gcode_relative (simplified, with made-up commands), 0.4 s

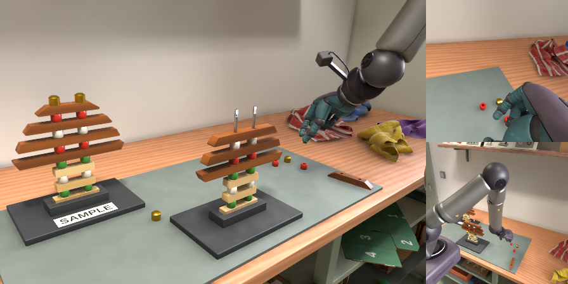R 507 -168 132, 29 33 -90, 74 -67 0, 17, tips 15 25 125, 16 69 125, 6 44 74, -10 41 66, -22 39 59. Base. Camera 29 537 394, 71 -62 -33, -64 -77 4

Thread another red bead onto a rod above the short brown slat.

G91 G1 X14.9 Y-60.2 Z-49.3 A0.0 B0.4 C-12.4 S16.6
